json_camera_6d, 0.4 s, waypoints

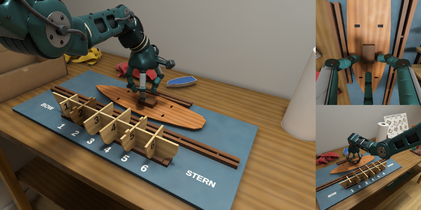R -46 -44 737, -3 82 57, -87 26 -42, 52, tips 0 -34 152, 30 17 152, -30 17 152. Camera 452, 3 -82 -56
{"arm": {"position": [-0.046, -0.044, 0.737], "rotation": [0.492, 0.507, -0.708, -0.870, 0.256, -0.422], "gripper": 0.052, "thumb": [0.000, -0.034, 0.152], "index": [0.030, 0.017, 0.152], "middle": [-0.030, 0.017, 0.152]}}

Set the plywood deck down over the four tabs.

{"arm": {"position": [-0.047, -0.022, 0.752], "rotation": [0.492, 0.507, -0.708, -0.870, 0.257, -0.421], "gripper": 0.051, "thumb": [0.000, -0.034, 0.152], "index": [0.030, 0.017, 0.152], "middle": [-0.030, 0.017, 0.152]}}
